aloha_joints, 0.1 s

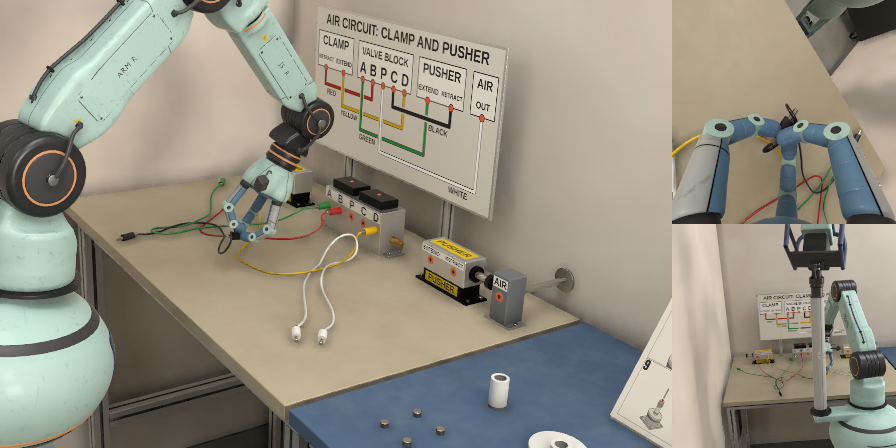R joints -9 34 100 11 67 -104, 368 113 76, -48 11 -87, -23 94 25, 2, tips 0 -13 135, 0 0 127, -7 11 134. Torso joints 278. Base. Camera -372 -1275 671, 53 78 -34, 83 -55 4
[-0.166, 0.585, 1.748, 0.188, 1.162, -1.822, 0.01, 0.000, -0.013, 0.135, 0.000, 0.000, 0.127, -0.007, 0.011, 0.134, 0.278, 0.000, 0.000, 0.000]

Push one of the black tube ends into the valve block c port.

[-0.201, 0.597, 1.738, 0.113, 1.182, -1.904, 0.00, 0.000, -0.005, 0.130, 0.001, 0.000, 0.129, -0.001, 0.001, 0.127, 0.278, 0.000, 0.000, 0.000]
